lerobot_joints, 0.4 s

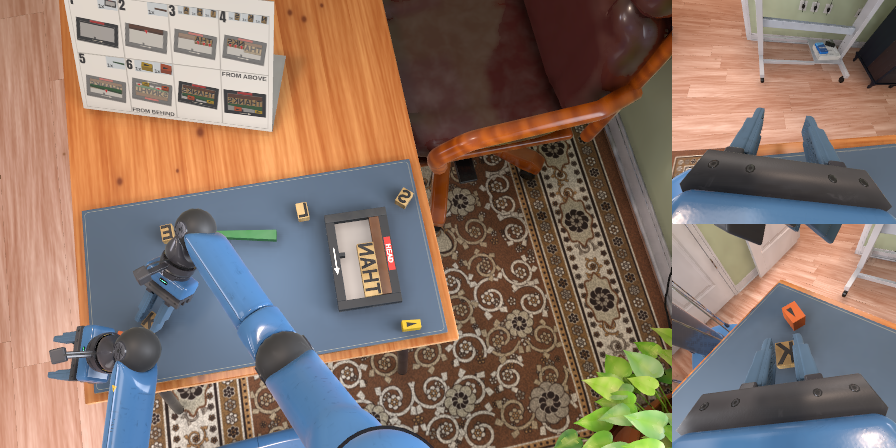R joints -21 34 47 49 -99 72, 472 113 788, -50 61 -61, 77 64 0, 27. L joints -21 -5 113 -54 -104 -101, 426 269 851, 22 76 -62, 96 -28 0, 54. Torso joints 623. Base. Camera 115 -167 2211, 31 -8 -95, -24 -97 0
{"right_j1.pos": -21.0, "right_j2.pos": 33.6, "right_j3.pos": 47.5, "right_j4.pos": 49.1, "right_j5.pos": -98.9, "right_j6.pos": 71.5, "right_grip.pos": 29, "left_j1.pos": -21.2, "left_j2.pos": -5.2, "left_j3.pos": 112.7, "left_j4.pos": -54.1, "left_j5.pos": -104.4, "left_j6.pos": -100.8, "left_grip.pos": 57, "t1.pos": 622.9, "forward.pos": 0.0, "left.pos": 0.0, "turn_left.pos": 0.0}

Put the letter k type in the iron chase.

{"right_j1.pos": -20.9, "right_j2.pos": 31.9, "right_j3.pos": 56.1, "right_j4.pos": 49.0, "right_j5.pos": -101.8, "right_j6.pos": 73.8, "right_grip.pos": 25, "left_j1.pos": -21.2, "left_j2.pos": -5.2, "left_j3.pos": 112.8, "left_j4.pos": -54.1, "left_j5.pos": -104.4, "left_j6.pos": -100.8, "left_grip.pos": 57, "t1.pos": 623.0, "forward.pos": 0.0, "left.pos": -0.2, "turn_left.pos": 0.0}
